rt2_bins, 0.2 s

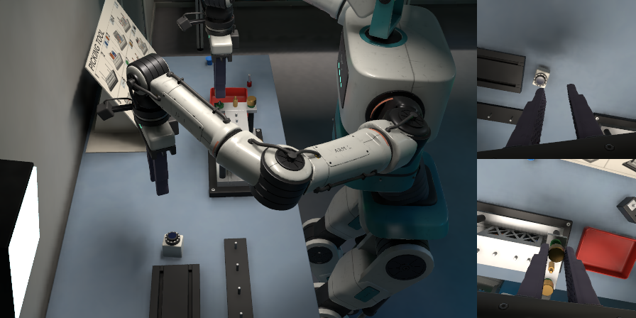R 432 -79 174, 0 0 -100, 20 -98 0, 24. L 519 280 180, 0 0 -100, 46 -89 0, 34. Base. Camera 301 1118 981, 5 -76 -65, -100 -8 2

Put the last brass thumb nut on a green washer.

0 128 128 120 128 128 128 255 128 128 128 128 128 128 188 128 128 128
